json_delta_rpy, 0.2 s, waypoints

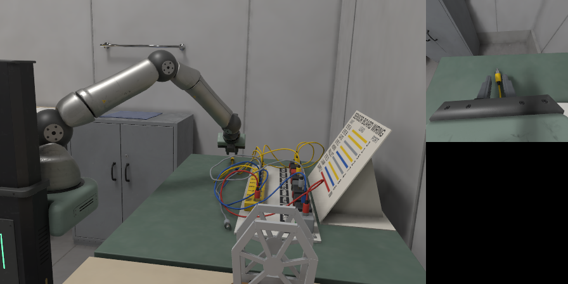R 643 -445 47, 75 5 -66, 7 -100 0, 24. Base. Camera -896 -620 413, 97 16 -21, 17 -98 3

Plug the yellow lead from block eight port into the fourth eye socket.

{"arm": {"position": {"x": 9.4, "y": -1.1, "z": -13.3}, "rotation": {"roll": 0.5, "pitch": -6.1, "yaw": 1.5}}}
